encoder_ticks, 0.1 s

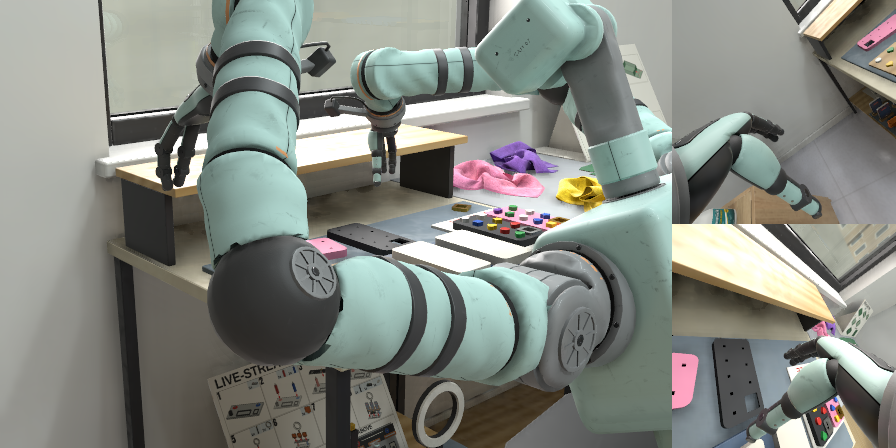R joints 136 60 -97 85 128 -129 156, 656 -228 145, -1 0 -100, 46 -89 0, 81, tips 13 -10 103, 18 89 104, 3 90 105. L joints 22 106 53 113 146 -124 83, 443 354 268, 0 0 -100, -100 0 0, 81, tips 13 10 103, 18 -89 104, 3 -90 105. Torso joints 65. Base. Camera -206 936 479, 61 -74 -28, -77 -64 0
3590,2726,950,3015,3507,585,3820,81,13,-10,103,18,89,104,3,90,105,2304,3253,2653,3334,3707,634,2989,81,13,10,103,18,-89,104,3,-90,105,65,0,0,2048

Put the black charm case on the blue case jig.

3577,2683,917,2927,3517,582,3862,81,13,-10,103,18,89,104,3,90,105,2304,3253,2653,3334,3708,634,2990,81,13,10,103,18,-89,104,3,-90,105,65,0,0,2048
